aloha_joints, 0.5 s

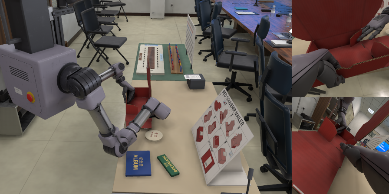R joints 10 10 99 45 -72 -44, 538 -216 769, 17 17 -97, 67 70 24, 23, tips 55 104 74, 31 145 95, 5 139 115, -20 142 101, -44 122 85. L joints 45 -14 54 23 -87 -26, 603 27 802, -39 -18 -90, -69 70 16, 0, tips 10 -31 125, 20 -41 121, 5 -44 122, -11 -46 118, -28 -49 109. Torso joints 396. Base. Camera -587 -957 1664, 72 51 -47, 58 -81 1
[0.778, -0.237, 0.946, 0.405, -1.522, -0.447, 0.00, 0.010, -0.031, 0.125, 0.020, -0.041, 0.121, 0.005, -0.044, 0.122, -0.011, -0.046, 0.118, -0.028, -0.049, 0.109, 0.181, 0.182, 1.736, 0.793, -1.253, -0.766, 0.24, 0.055, 0.104, 0.074, 0.031, 0.145, 0.095, 0.005, 0.139, 0.115, -0.020, 0.142, 0.101, -0.044, 0.122, 0.085, 0.396, 0.000, 0.000, 0.000]

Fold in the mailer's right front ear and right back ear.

[0.779, -0.234, 0.943, 0.411, -1.523, -0.439, 0.00, 0.021, -0.076, 0.102, 0.019, -0.030, 0.115, 0.005, -0.039, 0.119, -0.011, -0.048, 0.120, -0.028, -0.046, 0.109, 0.179, 0.179, 1.735, 0.792, -1.252, -0.768, 0.27, 0.055, 0.104, 0.074, 0.030, 0.142, 0.098, 0.005, 0.149, 0.107, -0.020, 0.145, 0.097, -0.045, 0.122, 0.085, 0.396, 0.000, 0.000, 0.000]
